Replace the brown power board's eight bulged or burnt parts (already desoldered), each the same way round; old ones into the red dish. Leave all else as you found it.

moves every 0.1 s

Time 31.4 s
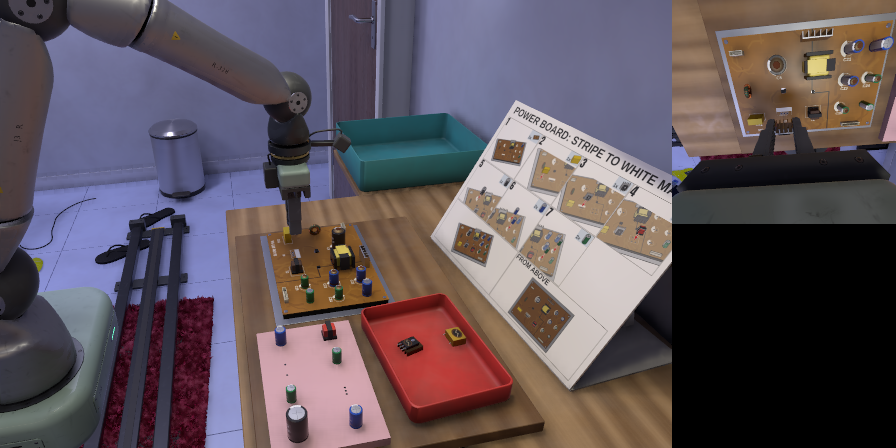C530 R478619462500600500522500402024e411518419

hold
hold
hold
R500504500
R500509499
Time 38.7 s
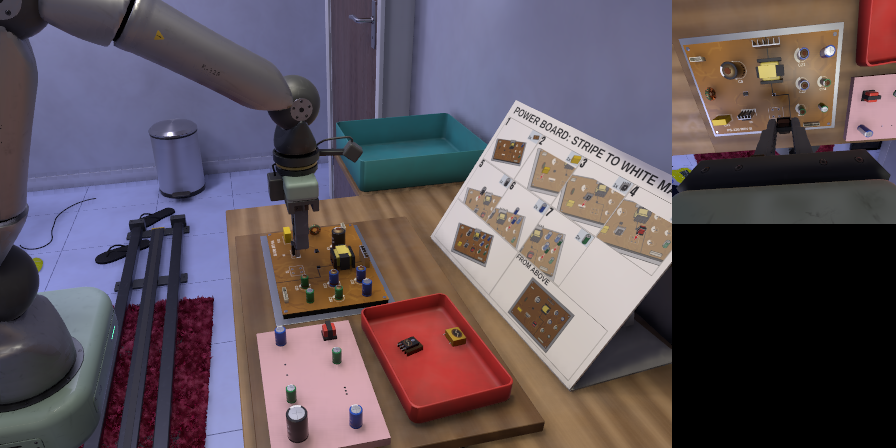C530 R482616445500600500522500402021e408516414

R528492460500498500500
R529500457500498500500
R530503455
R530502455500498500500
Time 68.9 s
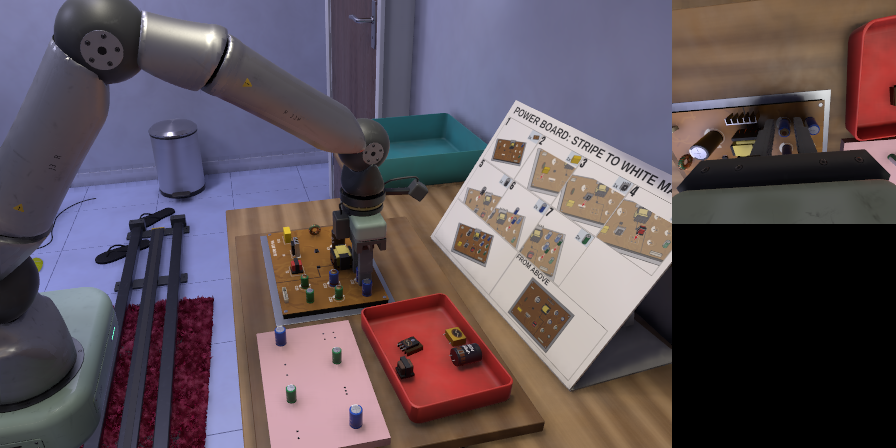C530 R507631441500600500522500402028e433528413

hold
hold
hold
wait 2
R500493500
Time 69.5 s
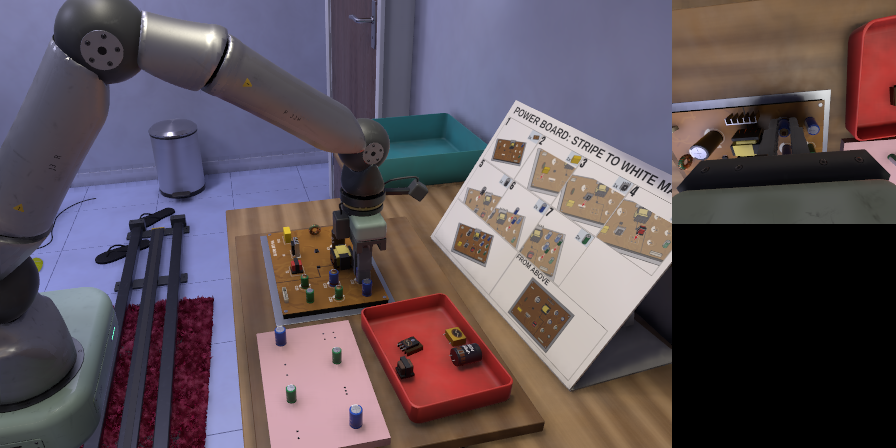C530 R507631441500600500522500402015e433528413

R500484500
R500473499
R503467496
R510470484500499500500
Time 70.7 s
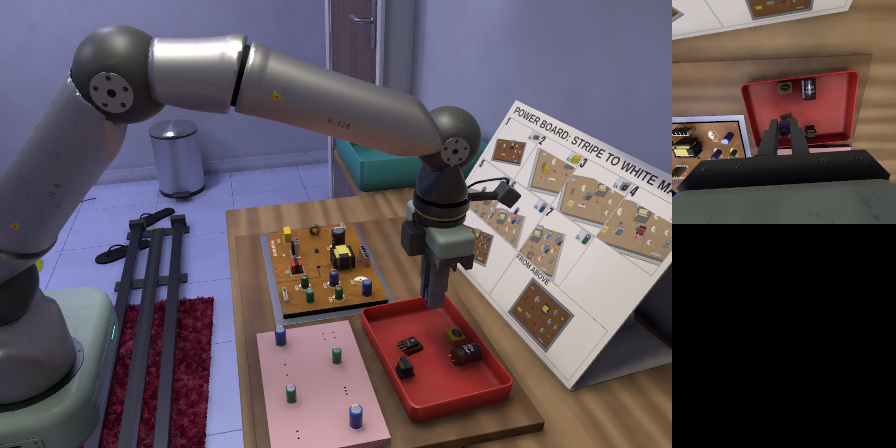C530 R530615405500600501526501404015e442535399

R526504458
R524509460499499500500
R521516466499499500500
R514523478
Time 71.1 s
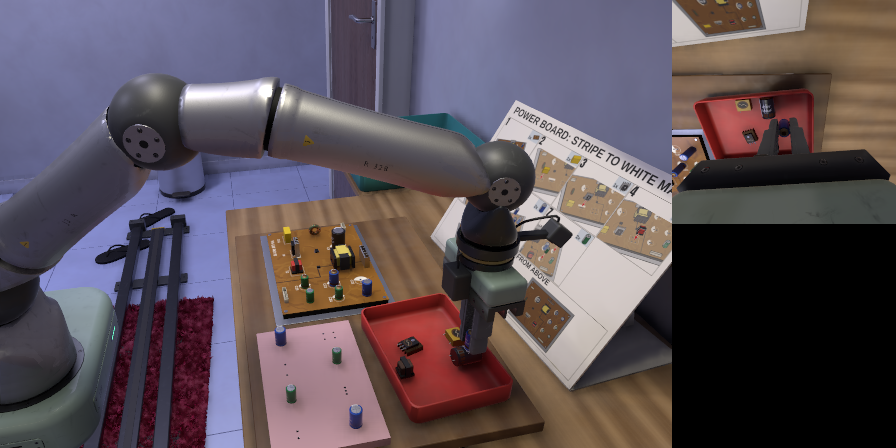C530 R541621387500600500529500404015e451546392

R507527489
R503525497
R501518499
R500510500500499500500
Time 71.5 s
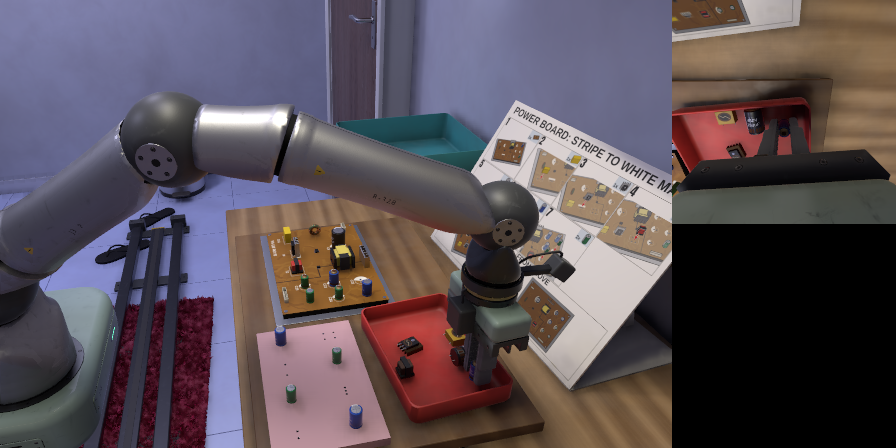C530 R542630385500600500529500404015e455550390

R500505500
R500502501
hold
hold
hold
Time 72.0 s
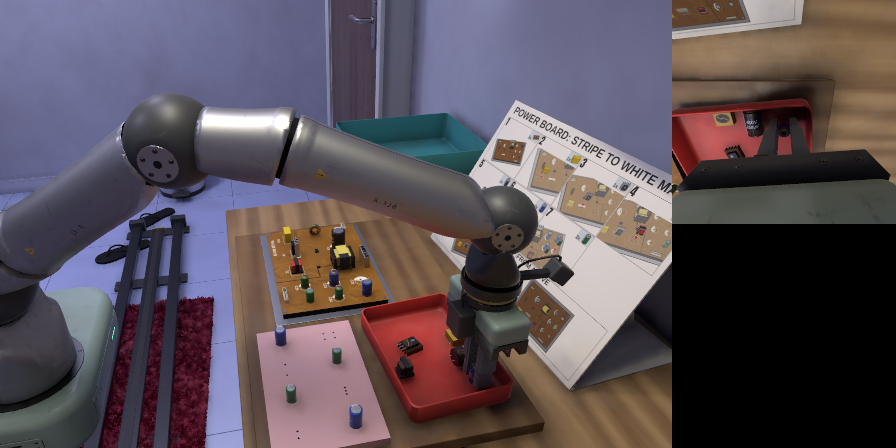C530 R542632385500600500530500405015e455551390

R500499500500500500512
hold
hold
hold
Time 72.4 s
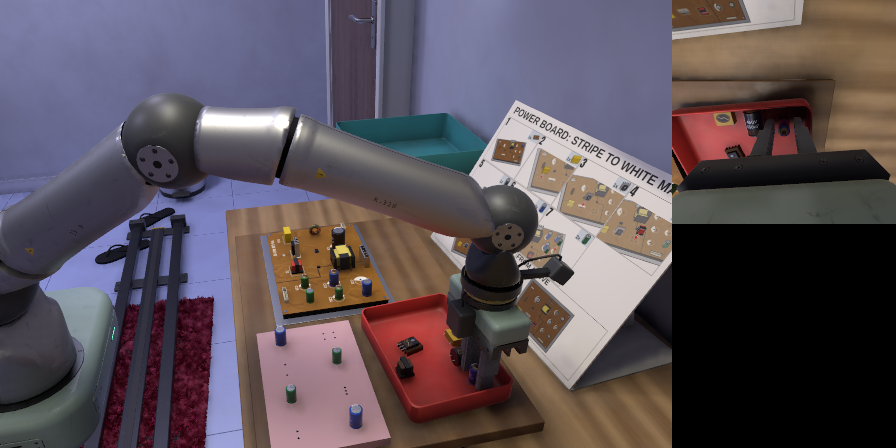C530 R542631385500600500530500405027e455551390

R500497500
R500490500
R499480499
R498470499
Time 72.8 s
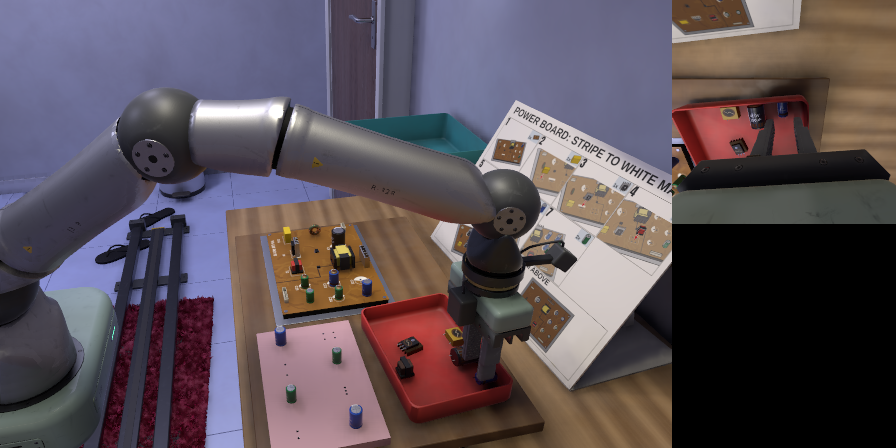C530 R542627385500600500530500405027e454549390

R489468495500501500500
R475473489500502500500
R464483484500502500500
R458493481500503500500
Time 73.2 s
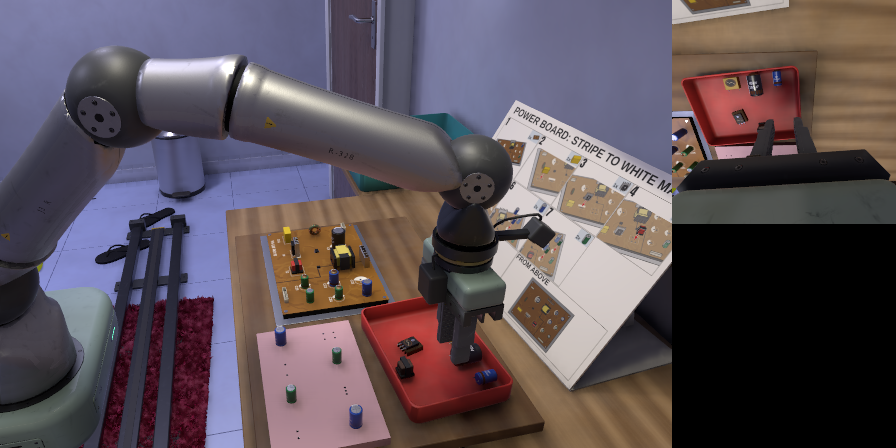C530 R530615380501600500527500404027e444539389

R454498480500503500500
R454500479500502500500
R456502480500503501500
R460504482
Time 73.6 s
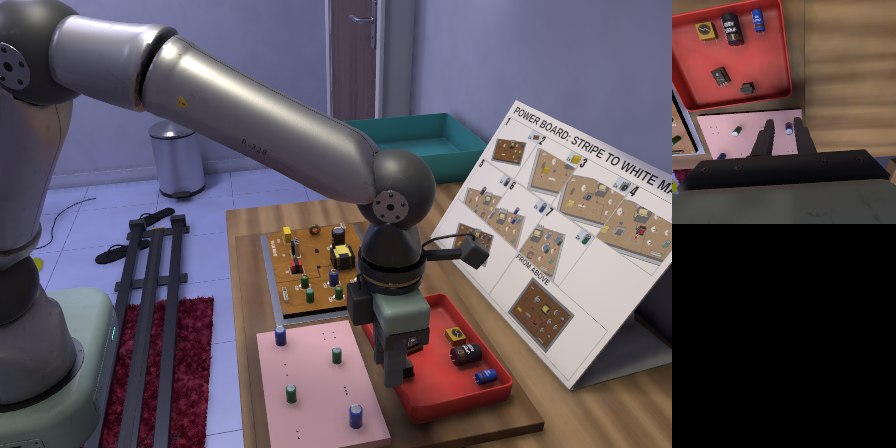C530 R510615370500600500523500403027e428527388

R470507487500502500500
R483510493
R493510497
R498507499500500501500
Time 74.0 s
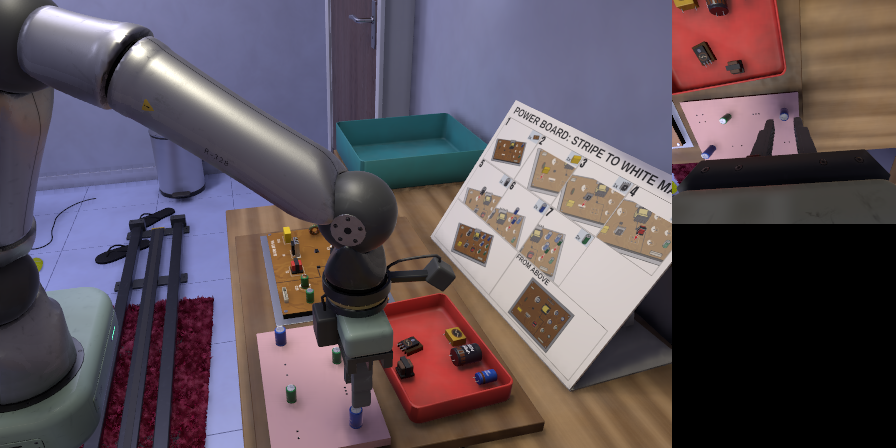C530 R503619367501600500522500402027e422524388

hold
R501501500
hold
hold
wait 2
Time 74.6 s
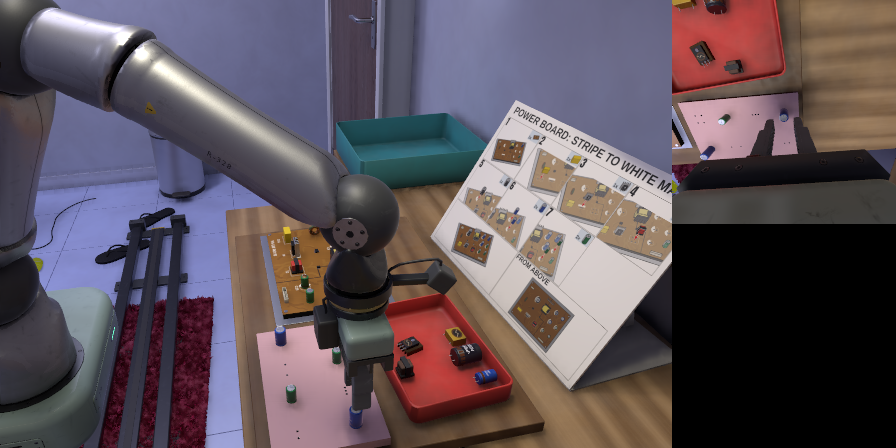C530 R503620367500600500522500402027e423524388

R500505500
R500511500500499500500
R500516500
R500518500
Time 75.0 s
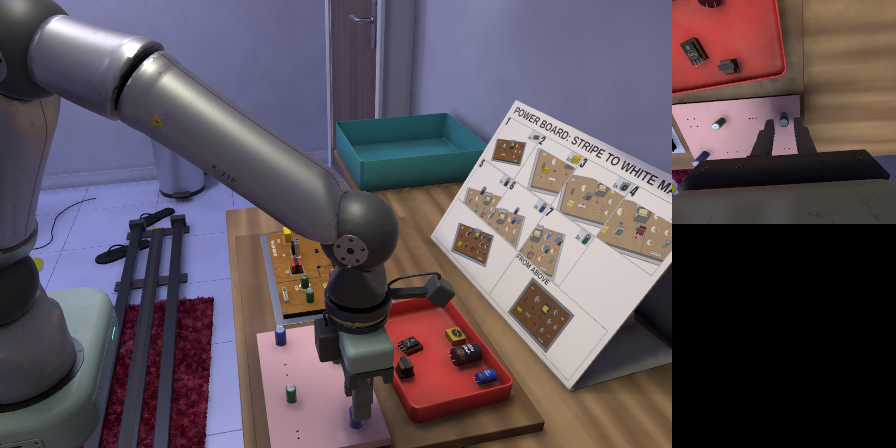C530 R503625367500600500523500403027e425525387

R500517500
R500514500
R500509500
R500505500
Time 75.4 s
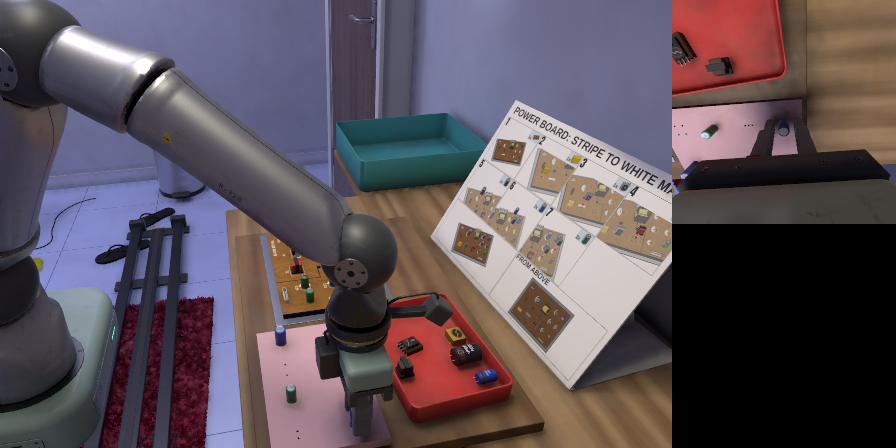C530 R503631367500600500523500403027e427527386

R500502500
hold
R500500500500500500486
hold
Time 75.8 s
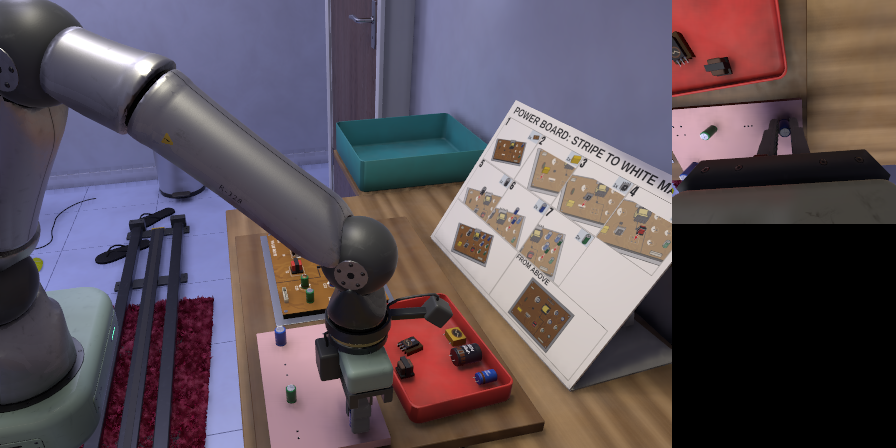C530 R503631367500600500523500403015e427527386

hold
hold
hold
hold
R500494500
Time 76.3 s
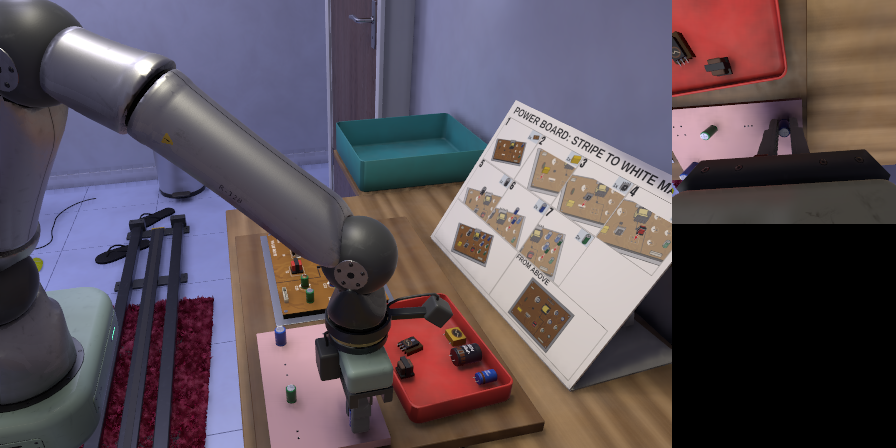C530 R503631367500600500523500403015e427527386

R500485500
R500474501
R500467504
R501469517
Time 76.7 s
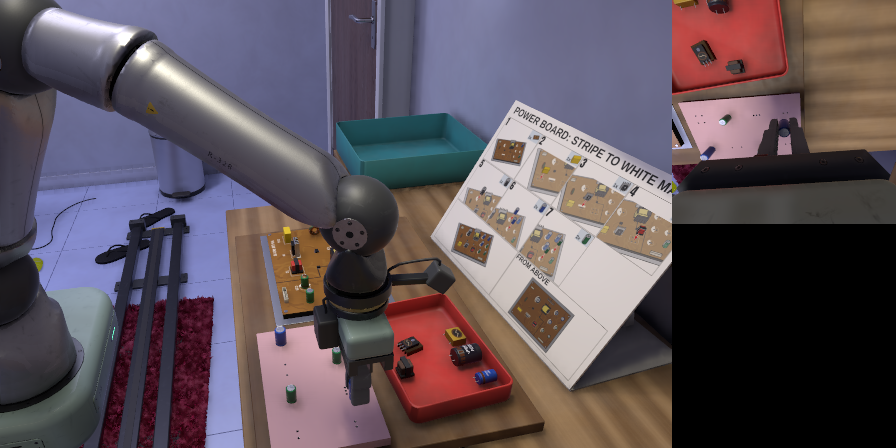C530 R503620368500600500523500403015e423524388

R502476531
R503486542
R503496547
R503500550
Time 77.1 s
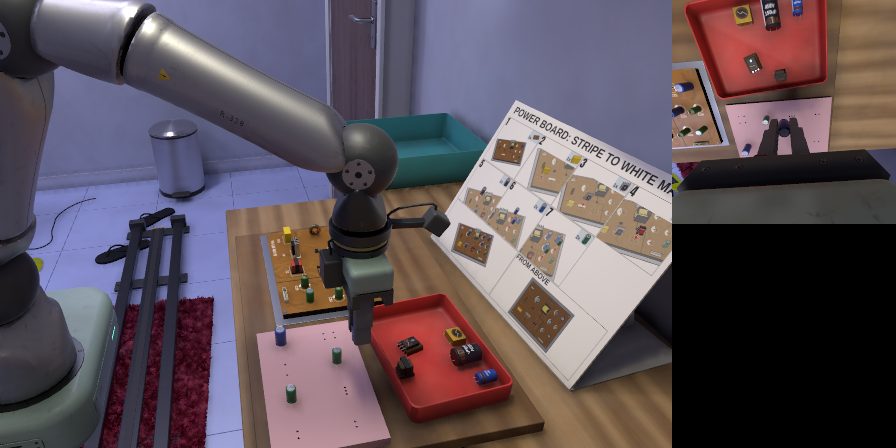C530 R505614388500600500523500403015e420522394

R502500550e501499511
R502500550
R503500549
R503500550
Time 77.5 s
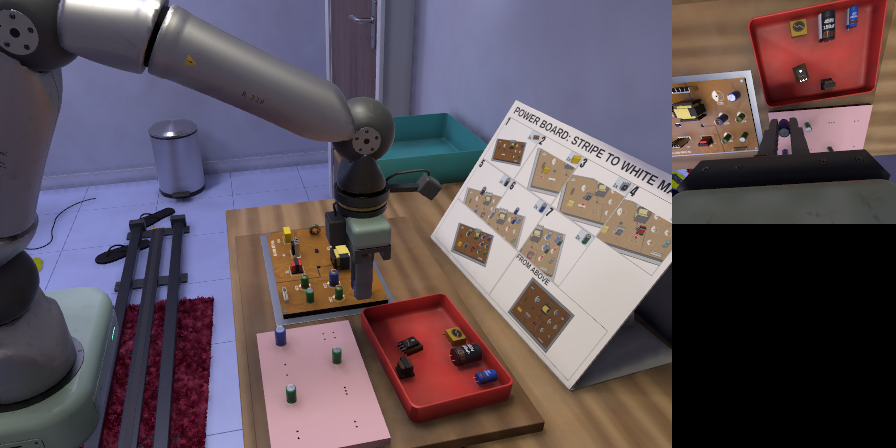C530 R506614411500600500522500403015e422522400

R503500550
R503500550501501500500
R503501549
R503506544
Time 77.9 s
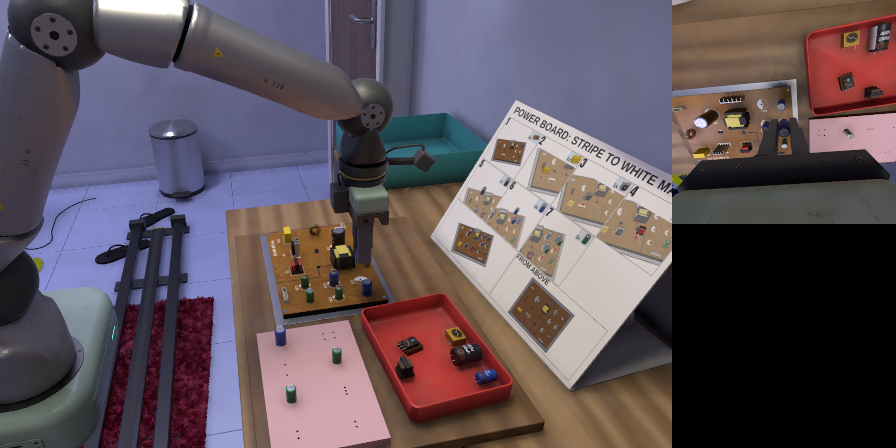C530 R507614433500600500522500402015e425523407

R502510537
R501513523
R501513509
R500508501
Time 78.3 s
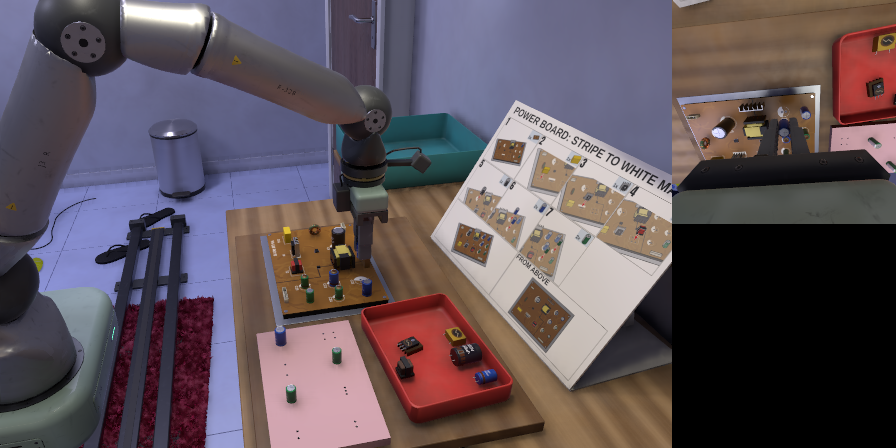C530 R507619441500600500522500402015e429526411

hold
R500500500
hold
hold
hold
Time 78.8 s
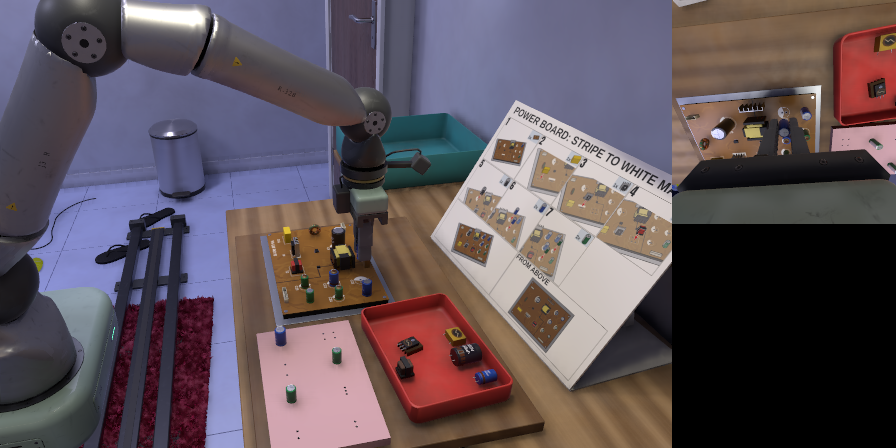C530 R507620441500600501522500402015e429526411

R500504500
R500509500499499500500
R500513500
R500515500
